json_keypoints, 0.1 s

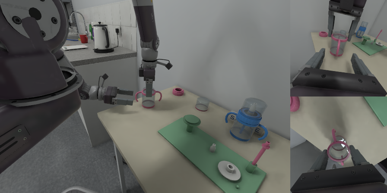R 472 -282 90, 1 0 -100, -97 -26 -1, 69. L 437 -198 57, 33 -93 -18, -94 -34 1, 84. Base. Camera -95 -421 399, 83 23 -51, 27 -96 0
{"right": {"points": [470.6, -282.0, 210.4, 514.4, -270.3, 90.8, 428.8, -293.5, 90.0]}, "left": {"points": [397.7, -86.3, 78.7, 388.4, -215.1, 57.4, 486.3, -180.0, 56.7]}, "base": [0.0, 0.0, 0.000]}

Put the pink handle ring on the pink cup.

{"right": {"points": [469.9, -281.7, 210.2, 519.8, -268.2, 90.6, 421.7, -294.9, 89.9]}, "left": {"points": [397.7, -86.2, 78.7, 388.4, -214.9, 57.4, 486.4, -179.9, 56.8]}, "base": [-0.1, -0.1, 0.000]}
